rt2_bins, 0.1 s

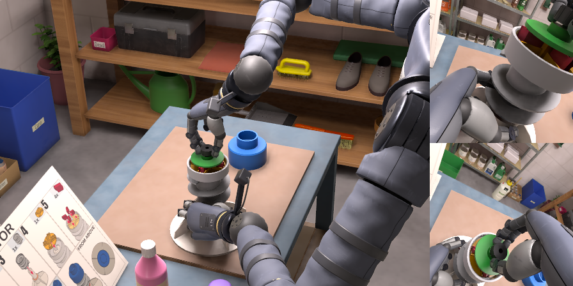R 493 10 226, 1 0 -100, 96 -27 1, 19, tips 13 29 125, 24 63 126, 6 63 125, -10 42 56, -22 42 51. L 491 15 73, 18 -83 -53, -98 -21 0, 59, tips 16 -11 124, 23 -85 125, 6 -85 125, -10 -43 56, -22 -42 51. Base. Camera 17 1151 1040, 31 -78 -54, -94 -35 -4

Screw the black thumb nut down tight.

0 127 128 128 129 127 135 243 126 122 130 128 132 129 127 131 129 128 128 128 128 128 128 128 128 128 128 128 128 137 128 128 128 128 128 128 128 128 128 128 128 128 128 128 128 128 128 128
